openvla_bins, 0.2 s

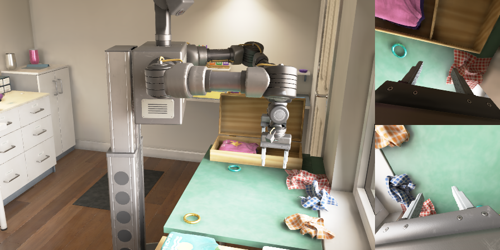R 337 151 1460, 0 95 31, -96 -9 26, 70. L 387 73 1707, -1 95 31, 96 9 -25, 70. Base. Camera 742, 1 -95 -31

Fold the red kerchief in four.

130 129 129 128 128 128 74 129 129 128 128 126 127 75 128 128 128
